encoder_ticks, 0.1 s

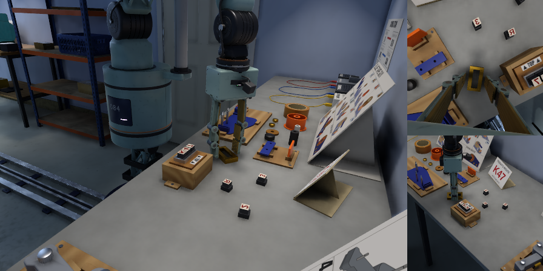R joints -67 41 130 0 10 -164, 253 533 854, 0 0 -100, 78 -62 0, 62. Torso joints 157. Camera 934 782 1217, -82 -39 -41, -45 89 4
1283,2511,3525,2046,2160,179,62,157

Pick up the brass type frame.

1282,2517,3527,2045,2151,180,56,157
